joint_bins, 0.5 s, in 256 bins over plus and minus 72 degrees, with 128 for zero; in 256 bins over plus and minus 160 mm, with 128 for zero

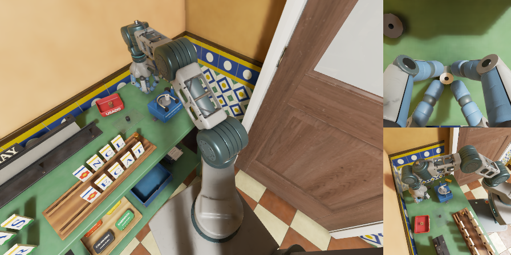R joints 35 -41 48 58 0 74 -57, 695 -44 27, -1 0 -100, 45 89 0, 22, tips 0 -20 158, 21 0 157, 0 21 158, -20 0 158. Torso joints 514. Base. Camera 2 125 636, 50 -31 -81, -52 -85 0

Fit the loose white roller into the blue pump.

128 128 128 128 128 128 128 1 128 134 125 120 128 125 128 119 124 137 128 124 128 128 128 128
